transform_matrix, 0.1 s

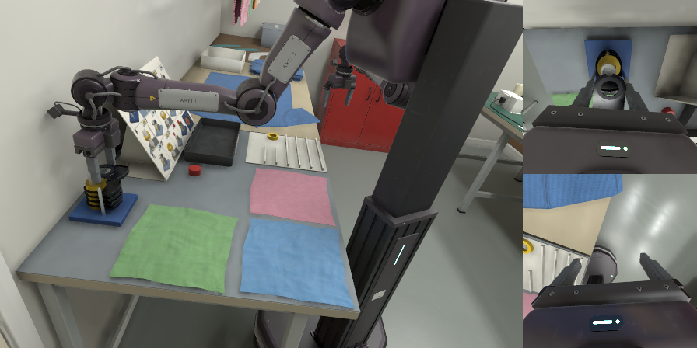R 494 -213 148, 0 0 -100, 0 -100 0, 110. L 214 700 129, 0 0 -100, 84 -55 0, 57. Base. Camera -538 678 606, 73 -41 -55, -42 -90 12
right matrix: 1.000 0.000 -0.002 0.494 0.000 -1.000 -0.002 -0.213 -0.002 0.002 -1.000 0.148; gripper: 0.110
left matrix: 0.549 0.836 0.002 0.214 0.836 -0.549 0.000 0.700 0.001 0.002 -1.000 0.129; gripper: 0.057
base: 0.000 0.000 0.000

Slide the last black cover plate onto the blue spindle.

right matrix: 1.000 0.000 -0.001 0.494 0.000 -1.000 -0.001 -0.213 -0.001 0.001 -1.000 0.148
left matrix: 0.482 0.876 0.001 0.222 0.876 -0.482 -0.001 0.719 0.000 0.002 -1.000 0.130; gripper: 0.047
